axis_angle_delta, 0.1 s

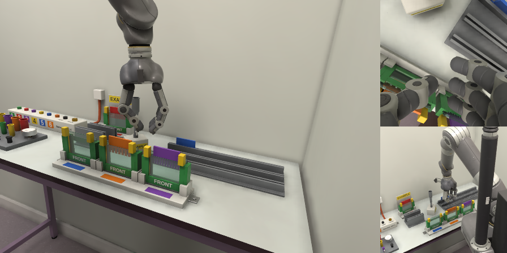R 521 134 143, 6 -6 -100, 73 -68 9, 14, tips 0 -20 176, 30 17 179, 0 17 178, -30 18 178. Camera 120 -325 328, 76 58 -30, 62 -78 7

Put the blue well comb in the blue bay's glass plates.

position: 3.1 -0.2 -0.7; rotation: 0.00 0.00 -1.00 22.1; gripper: 1.4; thumb: 0.0 -0.1 0.0; index: 0.0 0.0 0.0; middle: 0.0 0.0 0.0; ring: 0.0 -0.1 0.0
